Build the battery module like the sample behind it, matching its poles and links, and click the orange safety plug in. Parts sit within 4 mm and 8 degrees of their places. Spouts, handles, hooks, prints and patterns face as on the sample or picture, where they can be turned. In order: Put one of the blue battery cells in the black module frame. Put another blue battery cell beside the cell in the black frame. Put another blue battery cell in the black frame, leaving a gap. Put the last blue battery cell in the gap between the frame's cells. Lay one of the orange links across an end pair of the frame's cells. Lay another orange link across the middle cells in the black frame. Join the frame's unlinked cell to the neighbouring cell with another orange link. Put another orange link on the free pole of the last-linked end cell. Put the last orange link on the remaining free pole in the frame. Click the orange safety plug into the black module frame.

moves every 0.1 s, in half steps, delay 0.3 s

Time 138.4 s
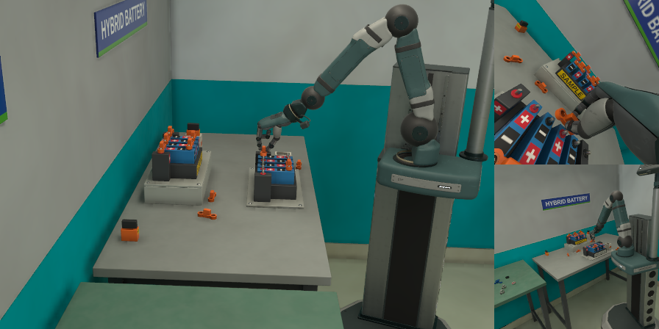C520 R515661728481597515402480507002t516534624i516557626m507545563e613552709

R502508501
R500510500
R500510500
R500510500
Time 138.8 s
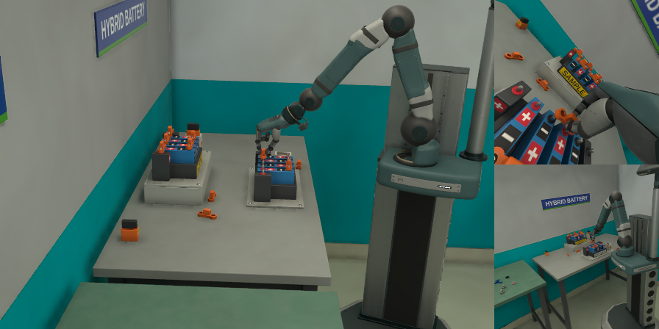C520 R515663728484598514402483508002t516534624i516557626m507545563e611552709

R501508498
R499506497i502491497
R499508497
R498510499
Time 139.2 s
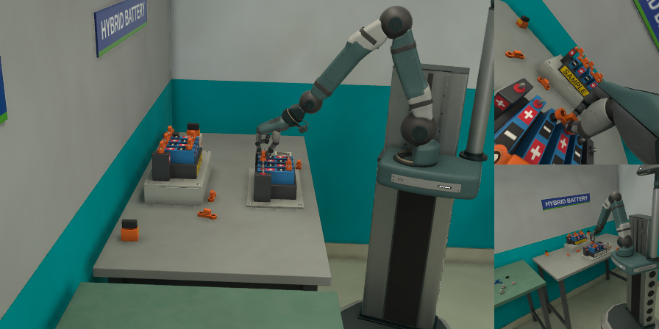C520 R515665729484598514402483508002t516534624i516557626m507545563e609553710

hold
hold
R500502500500500500500
R500502500
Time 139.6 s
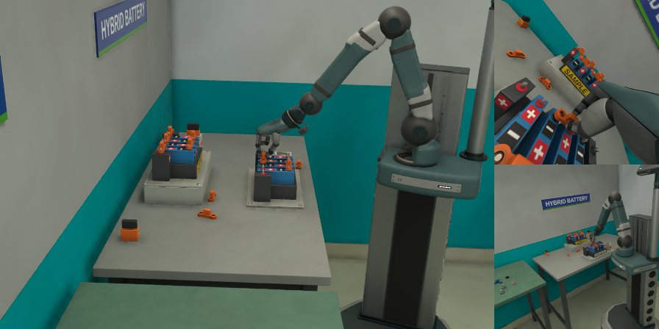C520 R515667728484598514402482508002t516534624i517557626m507545563e608553710

Rt501512496i501489496m500500501
R501508498t502521492i503479491m500500502
R501516498t503530486i505471485m500500501
R500518500t503530486i505471484
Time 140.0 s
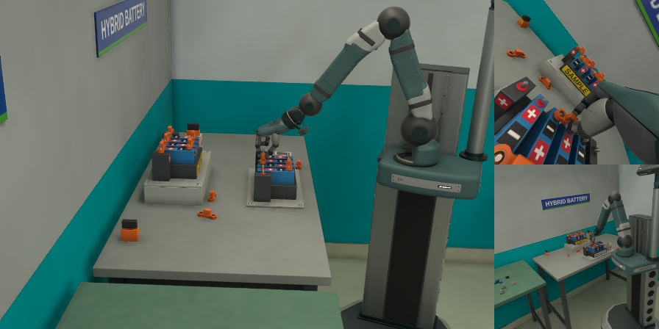C520 R515667728484598514402482508002t516534624i517557626m507545563e608553710

R500520500i505470484m500500499
hold
Ri506469484
hold
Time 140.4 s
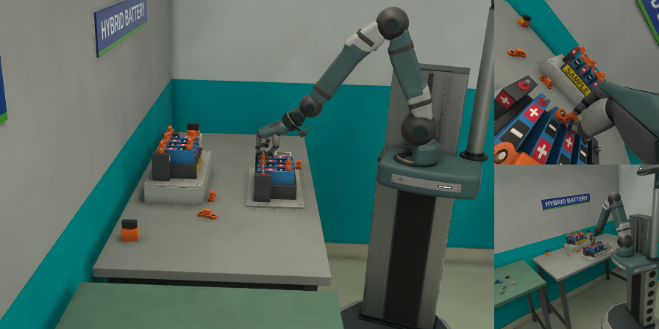C520 R515668728483598514402482508000t516536623i517557626m507545564e607554710

hold
R497510501
R497506501t503522491i505476489
R499504502t501508497i502491497
Rt500499500i500501500
Rt500497500i500503500
